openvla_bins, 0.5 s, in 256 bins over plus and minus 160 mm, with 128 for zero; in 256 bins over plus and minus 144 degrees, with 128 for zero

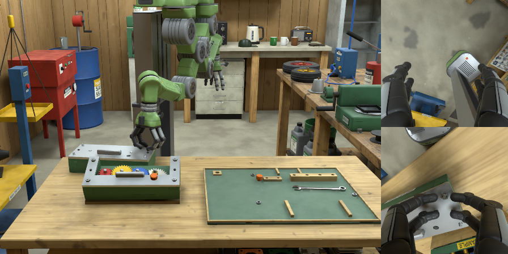R -165 86 1581, -6 98 21, 87 15 -48, 21, tips 18 -19 131, 18 18 130, -18 18 130, -18 -18 130. L 138 -240 2426, 0 95 31, 41 28 -87, 126, tips 18 74 147, 18 -74 147, -18 -74 147, -18 74 147. Base. Camera 1498, 0 -95 -31

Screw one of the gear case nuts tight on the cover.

143 128 129 128 78 112 43 128 128 128 128 128 128 128 128 128 128 128 128 128 128 128 128 128 128 255 128 128 128 128 128 128 128 128 128 128 128 128 128 128 128
